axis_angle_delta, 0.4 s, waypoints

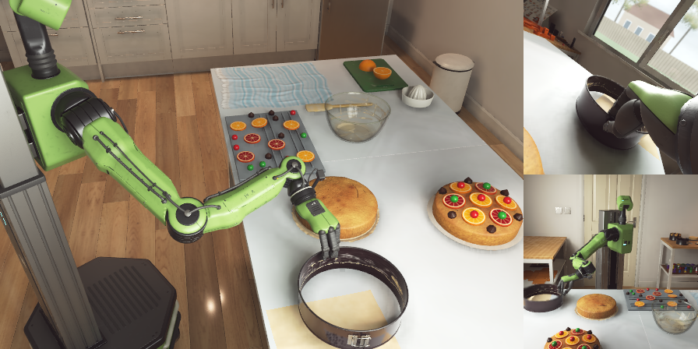R 396 -694 62, -3 -38 -92, -23 -89 38, 0, tips 15 37 124, 19 52 126, 5 50 123, -12 49 121. Base. Camera -259 -1182 907, 52 60 -61, 75 -66 0

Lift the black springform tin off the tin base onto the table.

position: -0.2 -0.1 0.3; rotation: -0.93 0.33 -0.15 0.6; gripper: 1.1; thumb: 0.0 -0.7 -0.1; index: 0.0 0.9 0.0; middle: 0.0 0.7 0.1; ring: 0.0 0.7 0.0
base: 0.0 0.0 0.0
